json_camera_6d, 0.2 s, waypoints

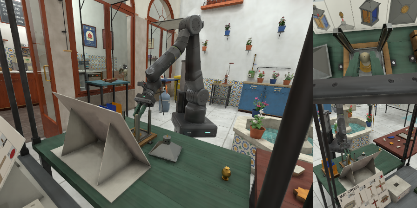R -102 60 759, -41 85 -33, -82 -19 54, 20. Camera 1192, 4 -96 -26
{"arm": {"position": [-0.102, 0.060, 0.759], "rotation": [-0.393, -0.493, -0.776, -0.824, -0.186, 0.536], "gripper": 0.020}}

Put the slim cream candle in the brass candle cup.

{"arm": {"position": [-0.102, 0.073, 0.761], "rotation": [-0.394, -0.493, -0.776, -0.824, -0.185, 0.536], "gripper": 0.000}}
